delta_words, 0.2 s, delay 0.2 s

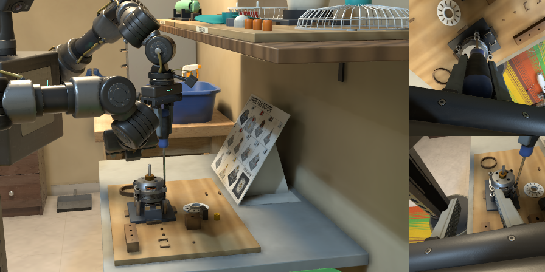R -185 318 1254, -22 47 85, 95 -7 29, 52. L -110 305 1409, 0 100 0, -59 0 -81, 29. Base. Camera 558, 0 22 97, 100 1 0

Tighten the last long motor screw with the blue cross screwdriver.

R right 0 L left 1 up 1 ccw 59 close 28 B500500500
